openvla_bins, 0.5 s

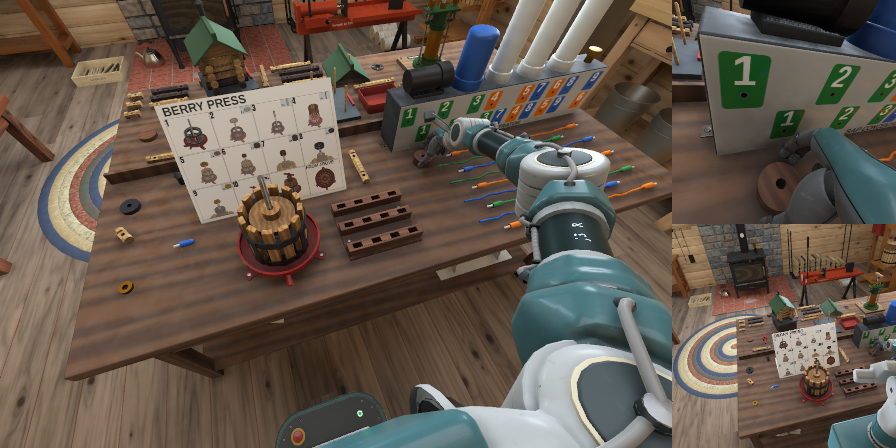R 279 -218 891, -34 44 83, 34 -76 55, 71, tips 15 3 125, 24 89 126, 6 89 125, -10 40 66, -21 39 60. Base. Camera 630, 0 -58 -82

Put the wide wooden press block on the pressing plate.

128 130 132 128 128 128 158 128 130 128 128 123 128 128 122 128 128 128 128 128 128 128 128 128 128
